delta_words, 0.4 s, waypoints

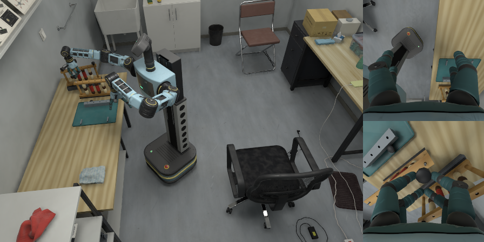R -960 1254 1727, 0 100 -1, -87 0 49, 25, tips 19 -20 131, 19 21 131, -19 9 127, -19 -6 127. L -464 1135 1203, 0 100 0, -100 0 -8, 112, tips 19 66 131, 19 -66 131, -19 -66 131, -19 66 131. Base. Camera 2262, -4 74 68, 100 5 0

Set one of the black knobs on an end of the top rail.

R left 1 down 10 away 7 tipaway 1 close 15t500509498i500486496m500499500r500501499 L right 0 B500500500
